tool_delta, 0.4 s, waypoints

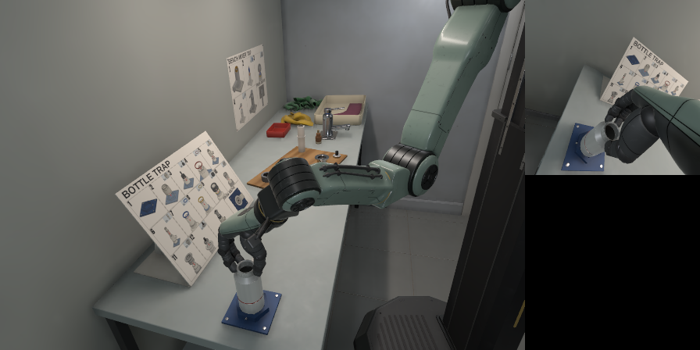R -83 481 502, -1 100 0, -77 -1 64, 32, tips 11 30 148, 33 78 150, 8 82 150, -13 52 67. Base. Camera 617, -5 47 88, 100 10 0

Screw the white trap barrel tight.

R499500499501500501505t500497500i499502500m499502500r500500500
